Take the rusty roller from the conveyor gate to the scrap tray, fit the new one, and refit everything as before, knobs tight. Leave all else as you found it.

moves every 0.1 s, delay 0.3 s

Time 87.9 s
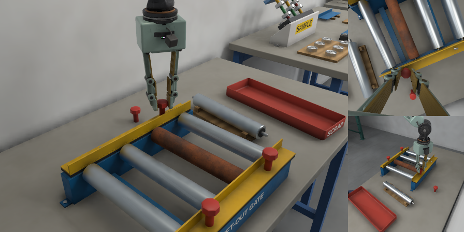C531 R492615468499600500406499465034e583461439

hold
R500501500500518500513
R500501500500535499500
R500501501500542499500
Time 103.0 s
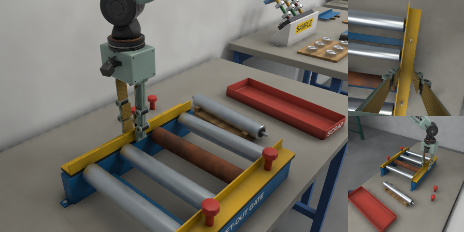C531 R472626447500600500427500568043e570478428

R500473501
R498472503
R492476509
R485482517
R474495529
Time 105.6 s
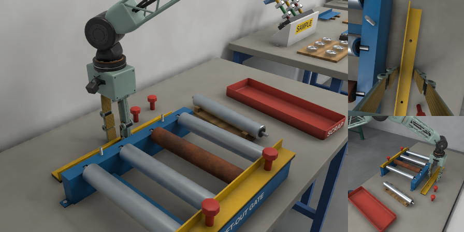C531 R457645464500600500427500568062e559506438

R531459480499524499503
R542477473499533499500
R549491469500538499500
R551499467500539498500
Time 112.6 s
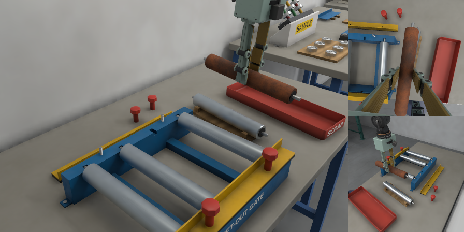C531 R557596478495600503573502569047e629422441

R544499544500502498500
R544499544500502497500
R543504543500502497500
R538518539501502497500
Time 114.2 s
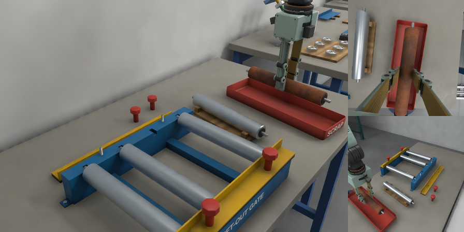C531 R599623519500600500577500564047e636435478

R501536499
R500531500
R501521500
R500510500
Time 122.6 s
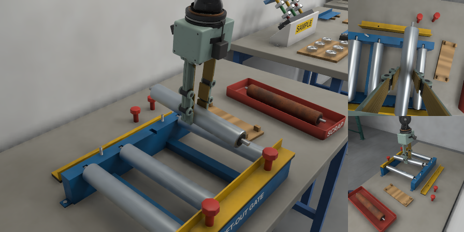C531 R513608437493599508569498572046e600438419

R501512501
hold
hold
hold
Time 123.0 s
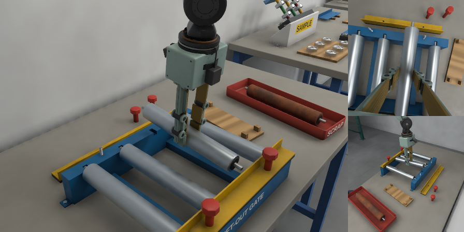C531 R509619431492599508568500573046e592445414

hold
R501500499
R503501498
R504502497
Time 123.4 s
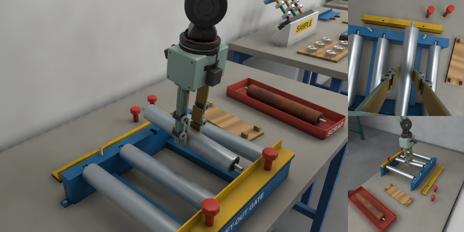C531 R510619431492599507568500573046e592445415

R504502497
R503502497
R503502497
R503502497
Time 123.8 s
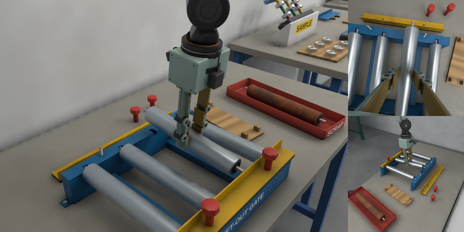C531 R511621430492599508568500573046e592445415

R503502498
R503503498
R502503499
R501504500
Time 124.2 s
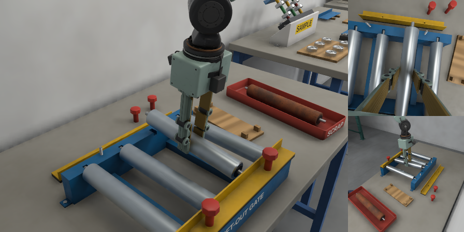C531 R512623429492599508569500573046e591446414

R501504500
R501504499
R500503499
R501503500500500499500
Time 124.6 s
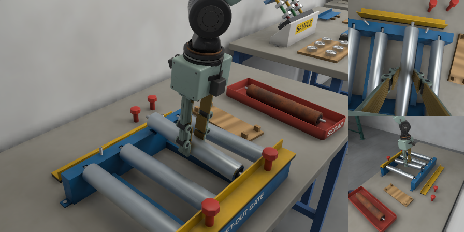C531 R512625429493599507569500573046e590447414

R501503500
R501501499
R502499498
R504499497
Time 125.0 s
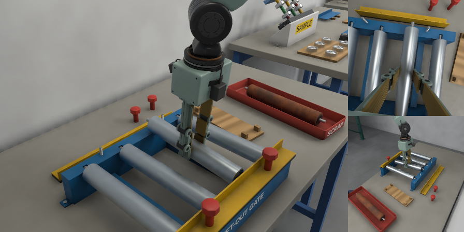C531 R512627429493599507568499573046e589448414

R505498496
R505498495
R504498495
R504498496499500499500
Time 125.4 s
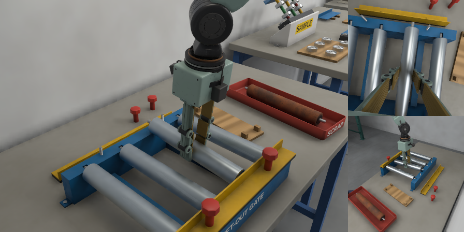C531 R513628428493599507568500573046e589449414

R503499498
R501500499498500498500
R500501500498500497500
R499502501497500497500
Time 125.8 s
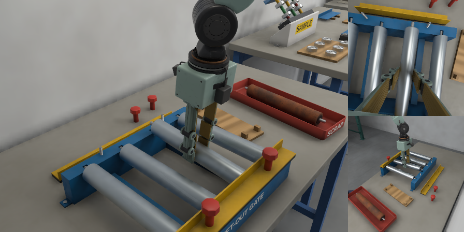C531 R515628426493599507569500573046e589448413

R499503501497500498500
R499503501497500498500
R499503501498500497500
R499503501498500498500
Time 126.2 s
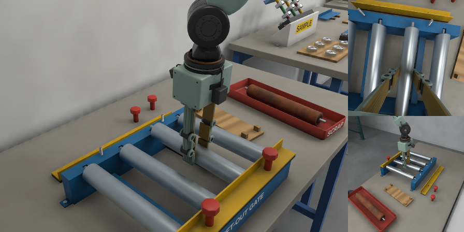C531 R515630426496600504568499573046e588450414

R500502500498500499500
hold
hold
hold
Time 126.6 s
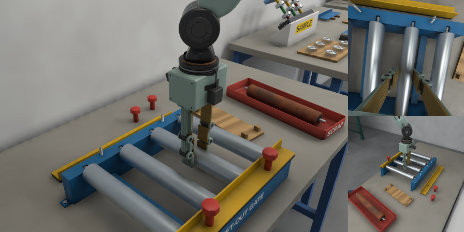C531 R514632427500600501568499573046e585453416

R500502500500500499518
hold
hold
hold
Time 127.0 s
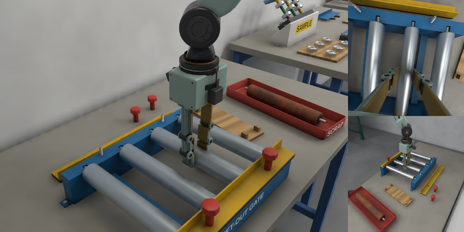C531 R515632427500600501568500573046e585453417

hold
hold
hold
hold
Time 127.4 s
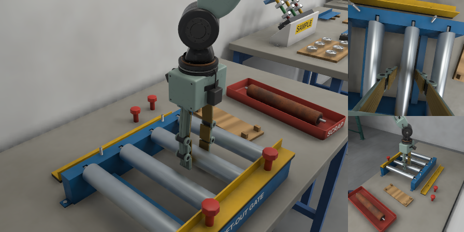C531 R514632427500600501568499573065e585454417

hold
hold
hold
hold
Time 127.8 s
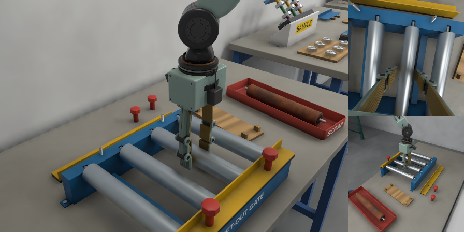C531 R514632427500600500568499573065e585454417

hold
hold
hold
R500488500
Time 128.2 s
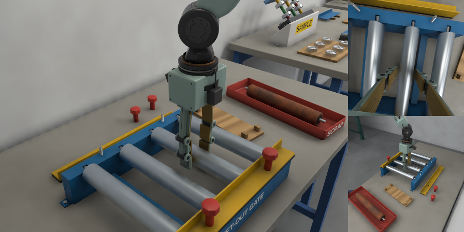C531 R514632427500600500568499573065e585454417

R498475501500499500500
R489464507500491500500
R477464516500482500500
R464477524499473499500
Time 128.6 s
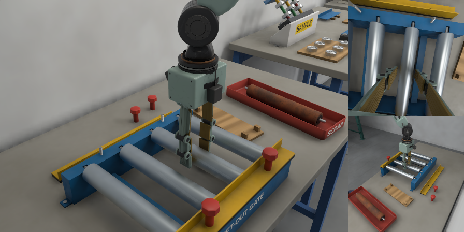C531 R514629427500600500568499573065e586453417

R456492529499466499500
R451503533500462500500
R451502532500462501500
R450500533500462502500
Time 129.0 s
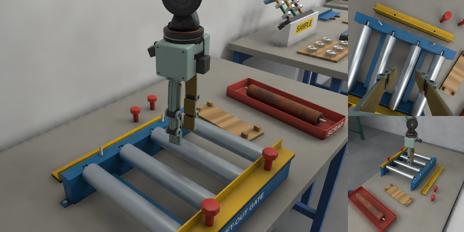C531 R504616434500600500543500590065e589450419

R449503533500462502500
R450502533501461502500
R450502533501461503497
R452509531500464503500
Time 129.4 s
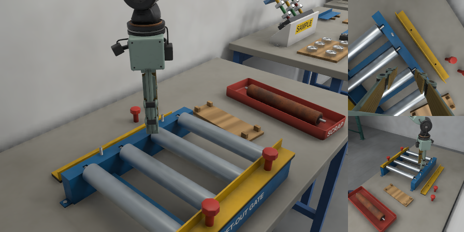C531 R483617448502600499489501599065e578464427

R457519529500467503500
R470526520501477503500
R485526510501489503500
R495517503
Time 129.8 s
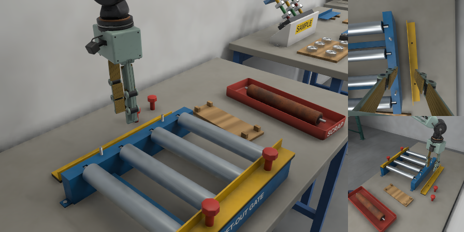C531 R463618461502600499439502579062e568484435

R499509501
hold
R500499500501500501500
hold
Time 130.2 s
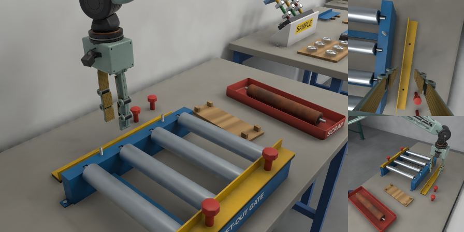C531 R457627465501600499427502568062e562498438

hold
R500507500
R500517500
R500530500
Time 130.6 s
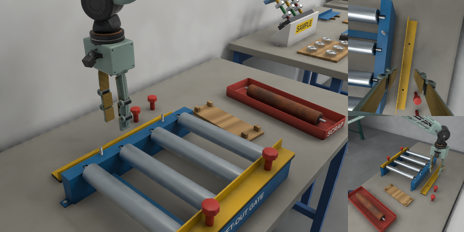C531 R457627465500600500427500568062e562497438

R500537500
R499534500
R499526500
R500514500
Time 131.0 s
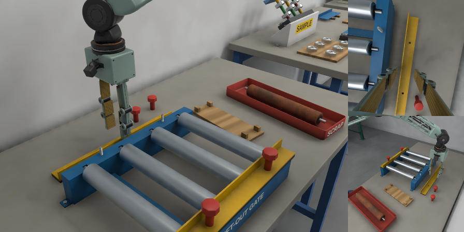C531 R457636465500600500427500568062e561500438

R500508500
hold
R500500500
R500499500500500500460
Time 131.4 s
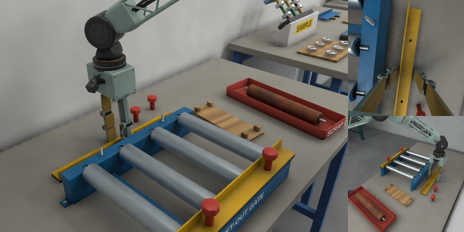C531 R457646465500600500427500568062e559507439

R500500500500500500460
R500500500500500500460
R500500500500500500460
R500500500500500500460
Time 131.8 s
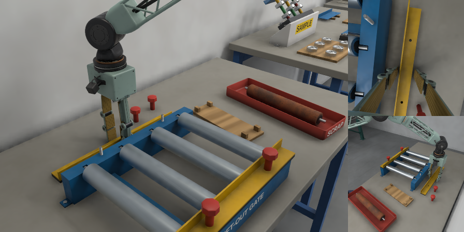C531 R457646465500600500427500568062e559508439

R500500500500500500490
R500500500500500500490
R500500500500500500490
hold
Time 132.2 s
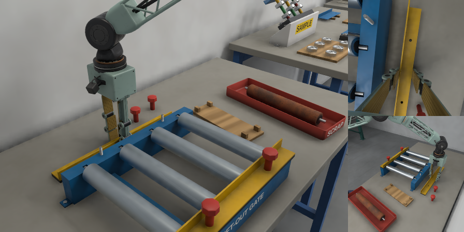C531 R457646465500600500427500568043e559508439

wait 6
R500488500
R500474500
R500456500
R500446499
R503440496
R508442491
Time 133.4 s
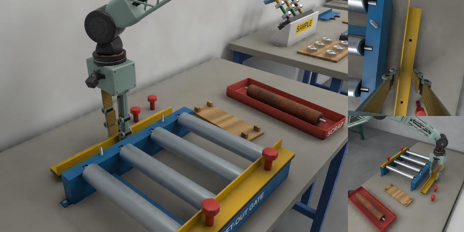C531 R457639465500600500427500568043e560505438

R517453480
R526466470
R531486465
R530503466
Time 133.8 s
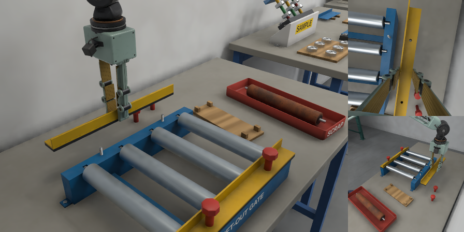C531 R459617462499600500427499569043e565490436

R519516477
R509518490
R501513499
hold
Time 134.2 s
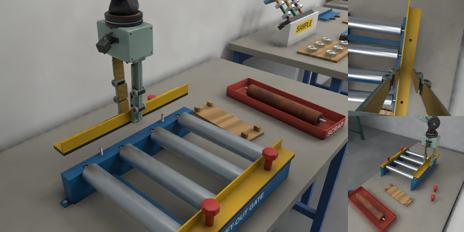C531 R471613448498600501427498568043e573471428

hold
hold
hold
R501501499
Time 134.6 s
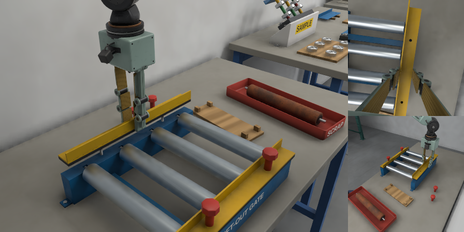C531 R472617447500600500427501568043e572474427

R500503499500499500500
R500504499
R500504500
R500504500
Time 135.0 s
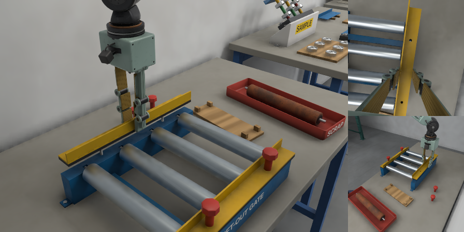C531 R472618447500600500427500568043e572473427

R501504500
R501504500
R500504500
R500504500
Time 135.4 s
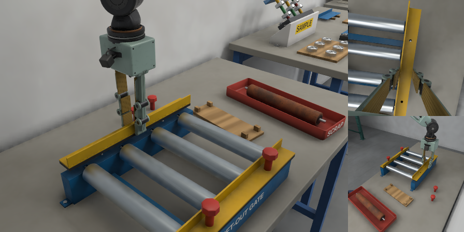C531 R472621447500600500427500568043e571475427

R500504499
R500504499
R500504500
R501505500
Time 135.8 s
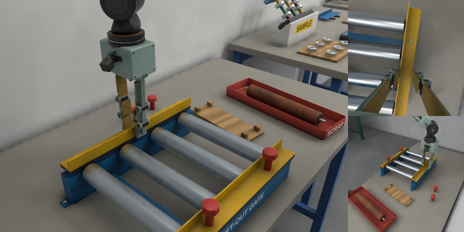C531 R472623447500600500427500568043e571476428

R501504500
R500503500
R500503500
hold
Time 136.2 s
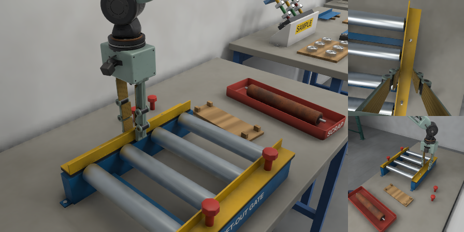C531 R472625447500600500427500568043e570477428

R500499500
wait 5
R501499500500500500518
R501500500
R501499500
hold
hold
